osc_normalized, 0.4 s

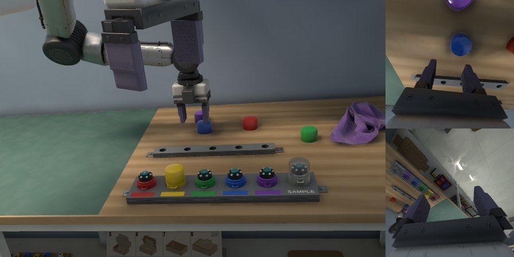R 446 49 383, 0 0 -100, 0 -100 0, 94. L 94 543 65, 0 -1 -100, 92 40 0, 54. Base. Camera 752 -289 500, -57 71 -41, 80 58 -11

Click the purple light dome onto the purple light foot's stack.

[0.000, 0.000, 0.000, 0.000, 0.000, 0.000, -1.00, -0.223, 0.451, -0.014, 0.000, 0.000, 0.000, -0.15, 0.000, 0.000, 0.000]
